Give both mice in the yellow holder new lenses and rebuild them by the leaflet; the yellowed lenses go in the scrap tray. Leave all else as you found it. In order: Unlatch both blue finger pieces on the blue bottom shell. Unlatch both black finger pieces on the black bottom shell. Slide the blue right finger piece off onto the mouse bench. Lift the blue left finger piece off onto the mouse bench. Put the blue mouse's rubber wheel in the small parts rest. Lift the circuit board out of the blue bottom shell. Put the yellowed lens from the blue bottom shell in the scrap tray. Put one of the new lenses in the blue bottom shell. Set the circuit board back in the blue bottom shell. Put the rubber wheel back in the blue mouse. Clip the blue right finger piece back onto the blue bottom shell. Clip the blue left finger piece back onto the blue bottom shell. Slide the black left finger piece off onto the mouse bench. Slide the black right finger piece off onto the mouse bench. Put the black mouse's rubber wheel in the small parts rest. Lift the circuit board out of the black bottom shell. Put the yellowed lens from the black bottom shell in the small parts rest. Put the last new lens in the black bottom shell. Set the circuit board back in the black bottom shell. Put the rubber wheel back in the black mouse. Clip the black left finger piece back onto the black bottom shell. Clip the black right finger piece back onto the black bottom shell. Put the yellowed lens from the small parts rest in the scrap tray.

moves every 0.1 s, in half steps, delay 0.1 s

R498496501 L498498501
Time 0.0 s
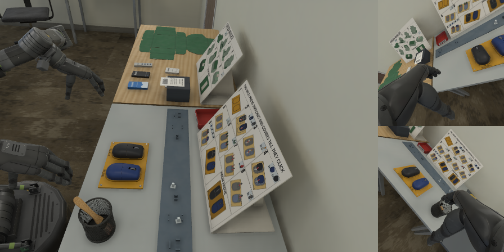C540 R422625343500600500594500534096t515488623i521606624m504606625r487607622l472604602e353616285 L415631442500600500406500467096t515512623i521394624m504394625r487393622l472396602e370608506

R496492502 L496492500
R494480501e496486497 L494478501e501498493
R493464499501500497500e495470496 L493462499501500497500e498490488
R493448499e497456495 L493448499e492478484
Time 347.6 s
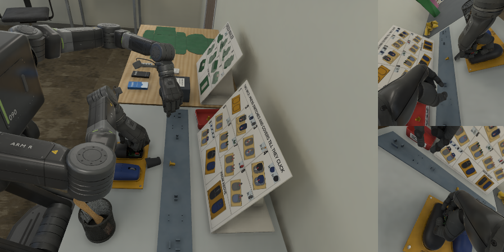C540 R462664411486599502599514493011t517528606i517566608m506544574r491540566l479539560e457605334 L490646442500600500461500592006t515468624i515438625m507456574r490460566l479461560e423603513

Le499490503
Rt500500501 Le502476504
Le504466503
Ri500500499 Le502462504
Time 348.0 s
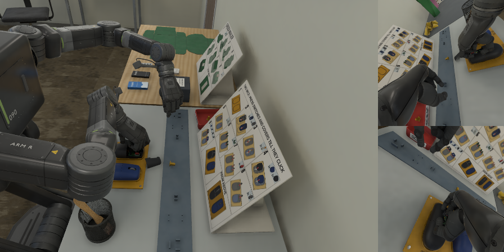C540 R462664411486599502599514493011t517528606i517566608m506544574r491540566l479539560e457605334 L490646442500600500461500592006t515468624i515438625m507456574r490460566l479461560e423601513

Le500456504
Le503460501
Le501466502
Rt500499501
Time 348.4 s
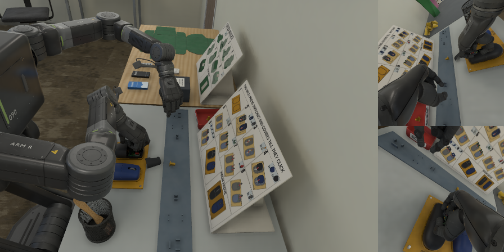C540 R462664411486599502599514493011t517529606i517566607m506544574r491540566l479539560e457605334 L490646442500600500461500592006t515468624i515438625m507456574r490460566l479461560e424591514

hold
Ri500500501
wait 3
Rt500499502 Lt501502501i500497501
Lt500512502i499486502
Lt500527502i499471501
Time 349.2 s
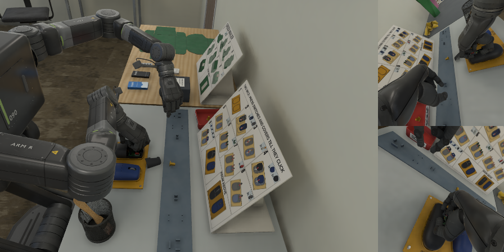C540 R462664411486599502599514493011t517528606i517566608m506544574r491540566l479539560e457605334 L490646442500600500461500592008t515469625i515436626m507456574r490460566l479461560e424591514

Lt500537499i500465498
Lt501532496i501472496
hold
Lt500508498
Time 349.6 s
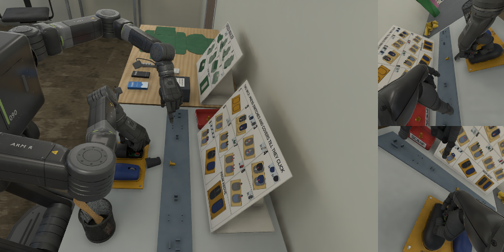C540 R462664411486599502599514493011t518528607i517566608m506544574r491540566l479539560e457605334 L490646442500600500461500592068t515509624i515396624m506456574r490460566l479461560e424591514

hold
Li500499500
hold
hold
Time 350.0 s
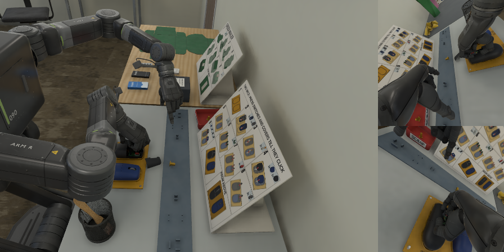C540 R462664411486599502599514493011t518528607i517566608m506544574r491540566l479539560e457605334 L490646442500600500461500592072t515512623i515394624m506456574r490460566l479461560e424591514

Li500501500
Lt500494502i500506502
Rt499499501 Lt500489501i500511501
Lt500489501i500515499
Lt500490499i500512496
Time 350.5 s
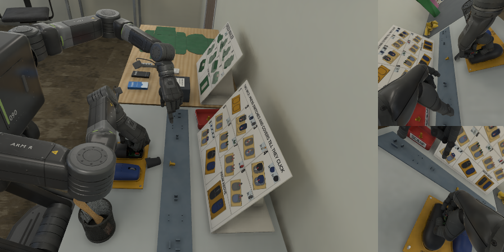C540 R462664411486599502599514493011t517528607i517566608m506544574r491540566l479539560e457605334 L490646442500600500461500592055t515502625i515407625m506456574r490460566l479461560e424591514

Lt500491495i500511488
Lt500489488i501512484
Lt501488484i501510488
Lt501491487i501510494
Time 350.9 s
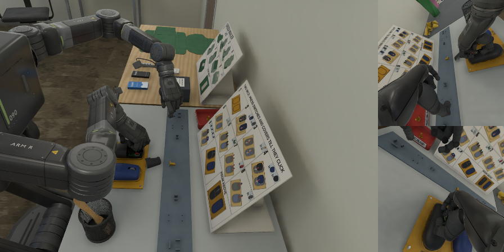C540 R462664411486599502599514493011t517528607i517566608m506544574r491540566l479539560e457605334 L490646442500600500461500592033t516488613i516423609m506456574r490460566l479461560e424591514

Rt500498501 Lt501489493i500502499
Lt500497498i501504500
Lt500495499i500502500
hold
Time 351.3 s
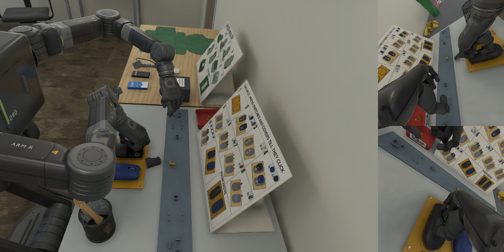C540 R462664411486599502599514493012t517528606i517566608m506544574r491540566l479539560e457605334 L490646442500600500461500592023t517480607i517428608m506456574r490460566l479461560e424591514

hold
Rt500499501 Li501504498r500500499l500500499
Li500500499r499500500l500501500
Lt500498499i500503499r500500499l500500499
